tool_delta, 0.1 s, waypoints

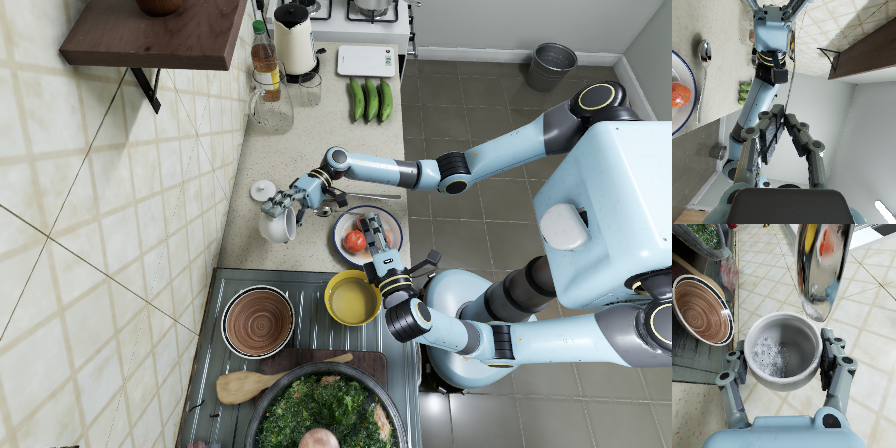R -127 730 389, -58 -4 -81, -20 -96 18, 84. L 79 689 389, -26 5 96, -15 -99 1, 2. Camera 965, 1 88 48, 100 -1 0

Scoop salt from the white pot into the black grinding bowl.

R500500499501500500490 L500499500500500500498
